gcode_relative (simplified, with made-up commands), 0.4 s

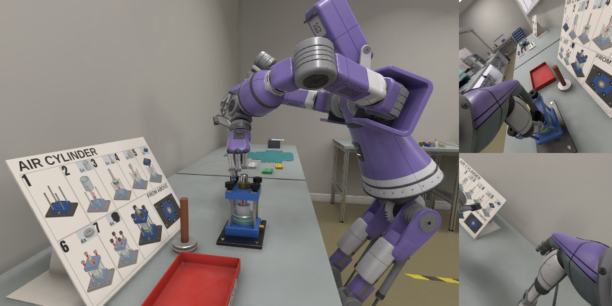R 496 -81 339, 0 0 -100, 100 0 0, 96, tips 15 -12 123, 21 106 124, 4 106 125, -13 107 122. L 508 246 159, 0 1 -100, -4 -100 -1, 9, tips 15 -30 124, 16 -63 125, 7 -44 67, -10 -40 59. Base. Camera 505 1025 350, 2 -99 -16, -100 -2 0

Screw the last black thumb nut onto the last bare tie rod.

T2 G91 G1 X-0.7 Y0.0 Z-0.1 A-0.6 B-0.1 C-49.2 S0.0
T2 M100 (thumb) 1.2 -0.2 0.0
T2 M100 (middle) 0.1 -0.1 -3.4
T2 M100 (ring) 0.0 -1.3 -2.2
